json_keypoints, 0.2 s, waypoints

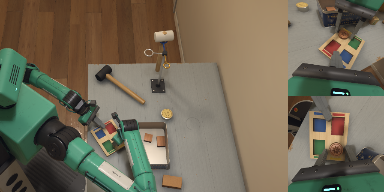R 329 -335 788, 3 25 -97, 99 -12 0, 59. L 337 -224 789, 13 -76 -64, -99 -17 0, 0. Camera -261 -737 2368, 47 24 -85, 57 -82 8
{"right": {"points": [326.3, -365.0, 904.3, 290.0, -329.9, 788.4, 368.8, -339.3, 788.1]}, "left": {"points": [321.1, -133.2, 866.1, 326.7, -225.7, 789.2, 346.4, -222.4, 789.3]}}

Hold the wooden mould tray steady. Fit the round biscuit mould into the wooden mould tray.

{"right": {"points": [326.9, -366.4, 924.0, 290.1, -330.6, 808.5, 369.0, -340.1, 807.7]}, "left": {"points": [321.6, -133.5, 876.8, 327.5, -225.6, 799.3, 347.4, -222.1, 799.3]}}
